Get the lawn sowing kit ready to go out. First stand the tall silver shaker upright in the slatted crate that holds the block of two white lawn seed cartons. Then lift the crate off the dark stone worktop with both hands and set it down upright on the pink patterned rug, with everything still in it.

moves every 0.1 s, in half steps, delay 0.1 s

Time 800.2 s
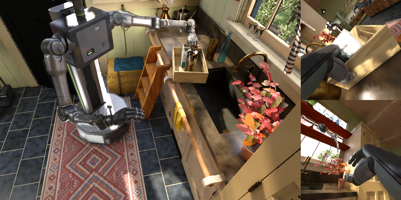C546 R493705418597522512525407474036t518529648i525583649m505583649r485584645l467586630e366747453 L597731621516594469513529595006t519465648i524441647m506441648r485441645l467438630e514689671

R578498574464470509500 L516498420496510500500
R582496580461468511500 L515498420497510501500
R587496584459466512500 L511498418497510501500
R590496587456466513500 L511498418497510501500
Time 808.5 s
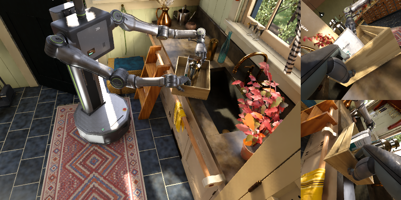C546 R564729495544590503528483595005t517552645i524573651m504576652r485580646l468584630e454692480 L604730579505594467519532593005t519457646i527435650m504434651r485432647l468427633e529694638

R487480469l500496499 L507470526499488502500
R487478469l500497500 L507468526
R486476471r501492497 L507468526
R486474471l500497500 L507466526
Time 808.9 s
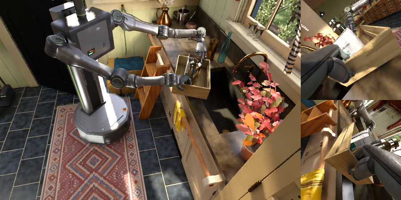C546 R564727494543590503528483594005t516553644i524574652m504577652r484581646l468585630e454691479 L604728579504594467518532593005t519457646i527435650m504434651r484432648l468427633e529693638

R486474471l500498500 L507464526
R486476471r501492497 L507464526
Rl499498499
R486488471r501492497l499499499
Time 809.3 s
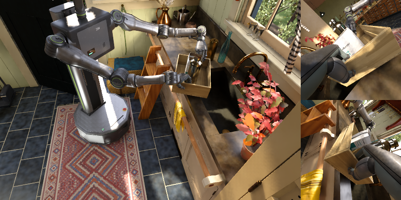C546 R564724494544590503528483594005t517554644i524575652m504578653r485582646l468586630e454691479 L604725580504594467518532593005t519457646i527435650m504434651r484432648l468427633e529691639

Rr500493498
Rl500497500
Rl500497500
R486492471t504515493 L506480524
R483484467 L505472521
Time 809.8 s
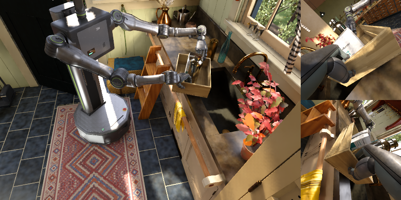C546 R564723494544590503529483594005t517554644i524575652m504578653r485583646l468587630e454691479 L604724580504594467518532593005t519457646i527435650m504434651r484432647l468427633e530691639

R478474463498508499500 L503464514498492499500
R466468456498510499500 L497458503498494499500
R452466447498512499500 L493456491498496499500
R439468437501514498500 L486456475500498500500
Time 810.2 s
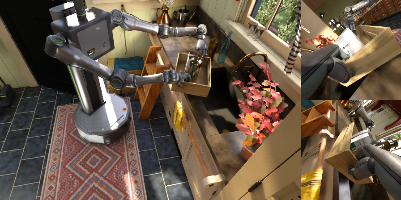C546 R562720493544590502530483594005t517554644i524575652m504578653r485583646l468587630e453692478 L603721577504594467519532593005t519457646i527435650m504434651r484432647l468428632e530691639

R427470428501516498500 L483458461500500500500
R414472419500518500500 L476460447500502500500
R404474410498520499500l500498500 L471462437498504499500
R395476407498522499500 L467464427498504499500
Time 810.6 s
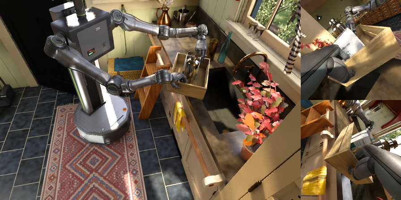C546 R551715484544590500536483592005t517554644i524575652m504578653r485583646l468588630e447703475 L598717566502594467526531591005t519457646i528435650m504434651r484432647l468428632e531691634

R390480403498522499500 L463468421498506499500
R386484403499522502500 L462472416500506500500
R385486401499522502500l500498500 L461474414499506502500
R384490402499522502500 L460478411497506501500
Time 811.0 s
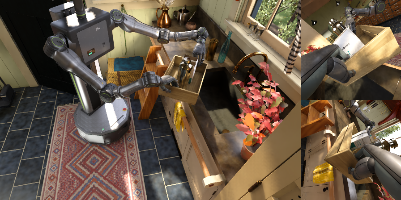C546 R535712471544590495545483587005t517555644i524576652m504579653r484584646l468588630e437714468 L590714548499594467535531588005t519457646i528435650m504434651r484432648l468427633e531694624

R384492402499522502500 L457480412497504501500
R383496404499520502500 L457484412498504499500
R385498405497520501500r501491497 L457486412500504500500
R386502403498520499500l500498500 L455490411500502500500
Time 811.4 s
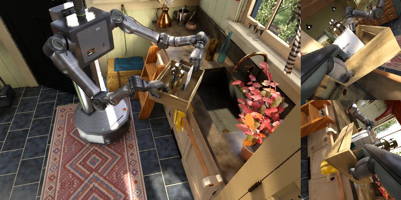C546 R517711457543590491554483583005t517555643i524576652m504580653r484584646l468589630e425721457 L580713529495594467543532584005t519457646i528435650m504434651r484432648l468427633e531698610

R387508404498518499500r501492497 L455496411498502499500
R389512405499518502500 L455500413498500499500
R391516405499516502500l500498500 L454506415497500501500
R391522405499514502500r500492498 L453512419499498502500
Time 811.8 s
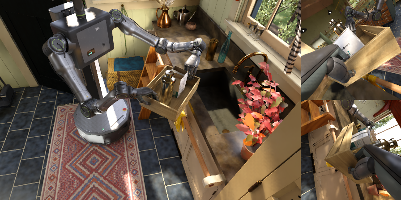C546 R501713443543590487560482578005t517556643i524576652m504580653r485585646l468589630e409725445 L569715509493594468550531581005t519456646i528435650m504434651r484432648l468427633e528701594

R390528407499514502500r500493498 L450518420499498502500
R392534408499514502500 L449522422498496499500
R392538410498514499500l500498500 L450526424498496499500
R392542414498512499500 L449532428498496499500
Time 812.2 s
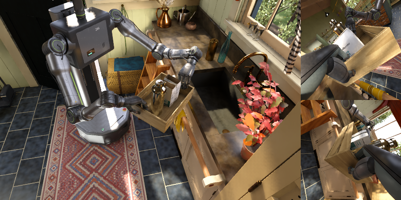C546 R486719429541590485565483574005t517556643i524577652m504580653r485585646l468590630e390727434 L557720492491594468554532578005t519456646i528435650m504434651r484432648l468427633e522705581

R391546416497512501500 L448536430498496499500
R389550422499512502500l500498500 L446540436497496501500
R387552427499512502500 L444542439497496501500
R384554435499512502500 L443544443498498499500
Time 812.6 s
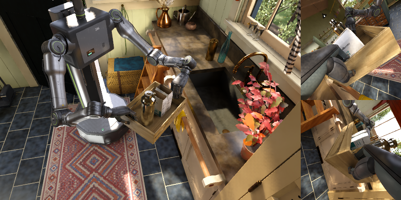C546 R470727417541590483568482571005t517556643i524577652m504580653r485585646l468590630e369727427 L544729476489594469557532576005t519457646i528435650m504434651r484432648l468427633e513710569

R381554442497514501500 L442544447498498499500
R377554453497516501500 L441544453498500499500
R373552467497516501500 L441544459497502501500
R368548480499518502500 L442540466498504499500
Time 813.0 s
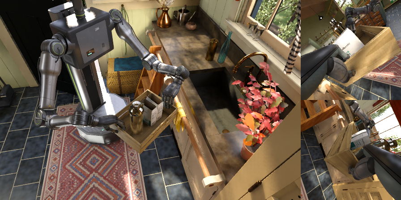C546 R452737408540590481572482567005t517556643i524577652m504580653r485585646l468590630e345726425 L530738464488594469562532572005t519456646i528435650m504434651r484432648l468427633e504715559

R367542495499520502500 L443536471498506499500
R365536509499522502500 L445528476498508499500
R365532520499524502500 L447522481499510502500
R367528531499526502500 L448518486499510502500
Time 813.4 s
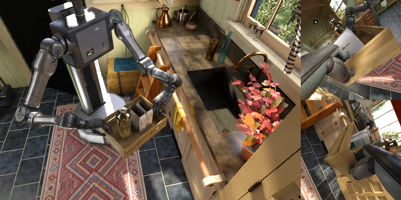C546 R432745409538590477578482560005t517556643i524577652m504580653r485585646l468590630e319722429 L515747456484594471569532565005t519456646i528434650m504434651r484432648l468427633e495718551

R368524540499526502500 L451514489498512499500
R369522547499528502500l499498500 L452512492498512499500
R373522555499528502500 L453510494498514499500
R375522560499528502500 L455510495500514500500
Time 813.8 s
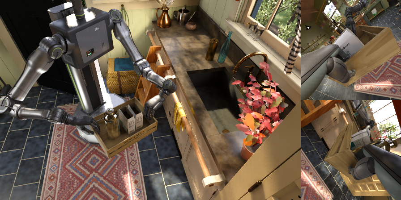C546 R412750416534590471586482548005t517556643i524577652m504581654r485586646l467591630e294711436 L500751451480594473577532555005t519456646i528434650m504434651r484432648l468427633e487718545

R379522566499528502500l500498500 L455510495500514500500
R385522568499526502500 L458512496498514499500
R393524569499526502500 L462514498497512501500
R404528563501524503500 L470516499497510501500
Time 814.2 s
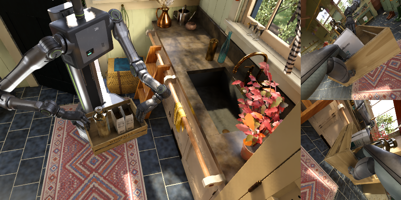C546 R394753427530589466592483535005t517556643i524577652m504581654r485586646l468591630e275699446 L487755449477594476585532543005t519456646i528434650m504434651r484432648l468427633e481717540

R417532557502522501500 L478518500500506500500
R430536546501518503500 L488522502500504500500
R443538535499514502500 L499524502500500500500
R456538525499512502500 L512524503
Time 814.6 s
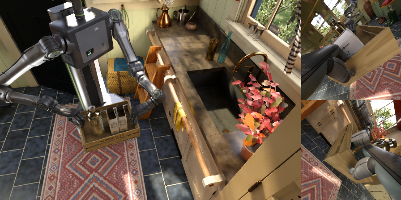C546 R384759436526590464595482525005t517556643i524577652m504581654r485586646l468591630e265697461 L478761448474594479588532534005t519456646i528434650m504434651r484432648l468428633e477716536

R468534515 L520518504498492499500
R475522509 L526508506
R476512506501504503500
hold
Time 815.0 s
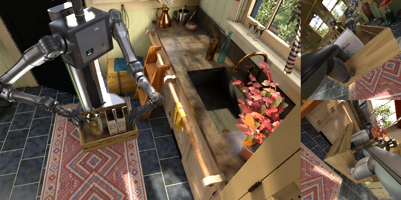C546 R381763438525589463596482522005t517556643i524577652m504581654r485586646l468591630e263703470 L476765448474594480589532532005t519456646i528434650m504434651r484432648l468427633e476716535

hold
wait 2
R480506503 L533492504
R480514503e490488494 L533500504e519508505
R480524503e488498493 L532510506e519520507
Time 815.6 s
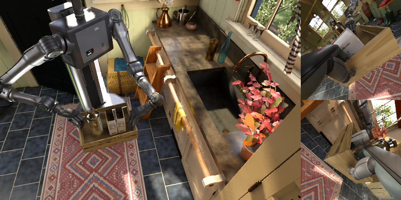C546 R381764438525590463596482522005t517556643i524577652m504581654r485586646l468591630e263703470 L476766448474594480589532532005t519456646i528434650m504434651r484432648l468427633e475716535

R479536505e488506493 L530520505e519534507
R479542505e488514493 L530528505e519540507
R479552505e488524497 L531536504e519542507
R480560503e490534503 L531544504e519544505
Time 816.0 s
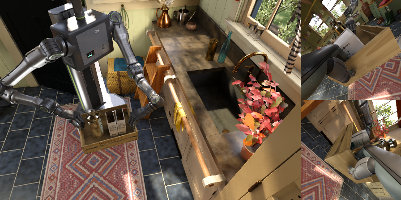C546 R381769438525590463596482522005t517556643i524577652m504581654r485586646l468591630e263708470 L476771448474594480589532532005t519456646i528434650m504434651r484432648l468427633e476721535

R480562503e491536505 L531546504e519544507
R480556503e489530500 L532542506e519544507
R479548505e487520495 L532534506e518544509
R479546505e488520493 L532532506e518544509
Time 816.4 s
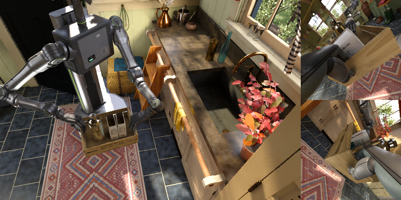C546 R381779438525590463596482522005t517556643i524577652m504581654r485586646l468591630e264719472 L476781448474594480589532532005t519456646i528434650m504434651r484432648l468427633e476729535

R479546505e486518492 L530532505e517544507
R480550503e487522495 L531536504e517544507
R480548503e487522495 L531534504e519546507
R480548503e487522495 L531534504e519546507
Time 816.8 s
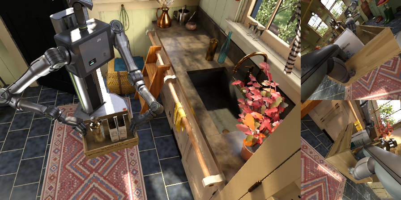C546 R381787438525590463596482522005t517556643i524577652m504581654r485586646l468591630e264727472 L476789448474594480589532532005t519456646i528434650m504434651r484432648l468427633e476738535

R479546505e488520493 L532532506e518546509
R479548505e487520495 L532534506e518546509
R479548505e487520495 L532534506e519546507
R480548503e487522495 L531534504e519544507
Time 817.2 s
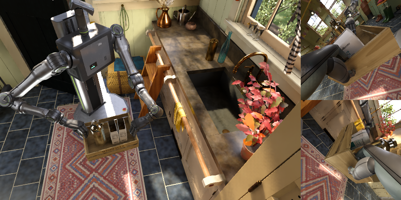C546 R381795438525590463596482522005t517556643i524577652m504581654r485586646l468591630e264735472 L476797448474594480589532532005t519456646i528434650m504434651r484432648l468427633e476746535

R480548503e487522495 L531534504e519544507
R480548503e487522495 L531534504e517544507
R479550505e486522497 L531534504e517544507
R479548505e487522495 L531534504e517546507
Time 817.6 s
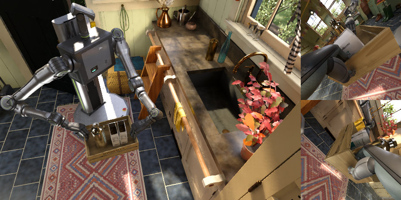C546 R381804438525590463596482522005t517556643i524577652m504581654r485586646l468591630e264744472 L476806448474594480589532532005t519456646i528434650m504434651r484432648l468427633e476754535

R480548503e487522495 L531534504e516546508
R480548503e487520495 L532534506e518546509
R480548503e487520495 L532534506e518544509
R479546505e487520495 L533532504e518544509
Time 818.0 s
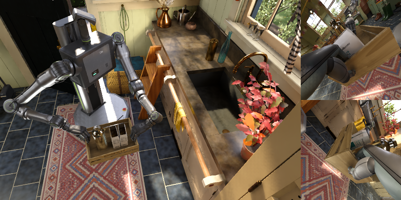C546 R381812438525590463596482522005t517556643i524577652m504581654r485586646l468591630e264752472 L476814448474594480589532532005t519456646i528434650m504434651r484432648l468427633e476762535

R480546503e486518492 L531532504e516546508
R480548503e488520493 L531532504e516546508
R480550503e487522495 L531534504e516546508
R480548503e487522495 L531536504e518546509
